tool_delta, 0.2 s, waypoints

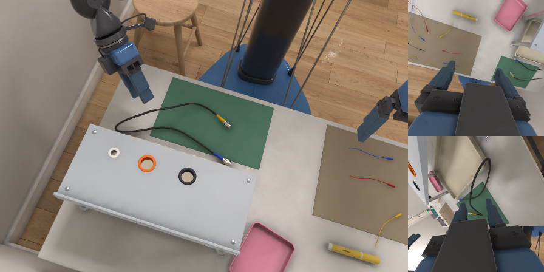R -80 702 399, 42 77 -49, -51 64 58, 45. L 388 536 235, -6 98 -17, -98 -3 19, 94. Camera 1613, 9 92 39, 100 -9 0

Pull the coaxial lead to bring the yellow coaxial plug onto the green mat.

R500477459500499499504 L500500500
